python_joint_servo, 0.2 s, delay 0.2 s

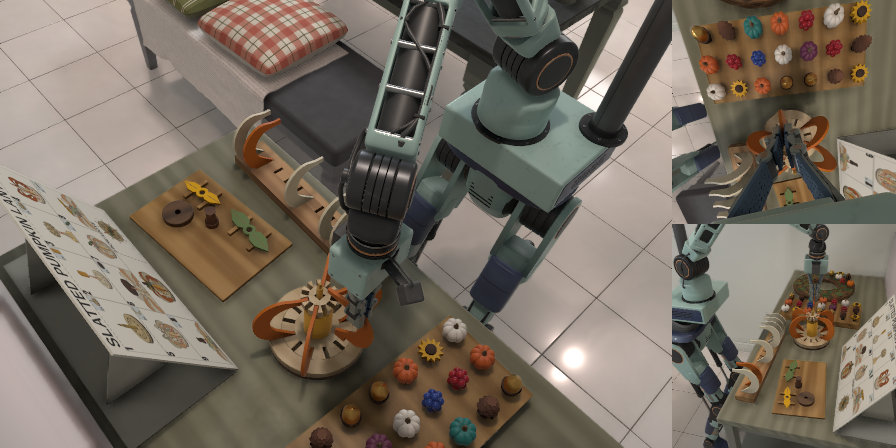R joints 16 35 39 94 -25 59 -65, 537 107 176, 0 0 -100, 100 9 0, 4. Torso joints 406. Base. Camera 888 368 939, -45 -42 -79, -73 68 6
arm.servo_j([0.281, 0.618, 0.679, 1.646, -0.434, 1.034, -1.127])
arm.gripper.move(0.004)
torso.move(0.406)
base.move(0.000, 0.000, 0.000)

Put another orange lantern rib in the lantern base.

arm.servo_j([0.269, 0.650, 0.658, 1.667, -0.455, 0.986, -1.112])
arm.gripper.move(0.000)
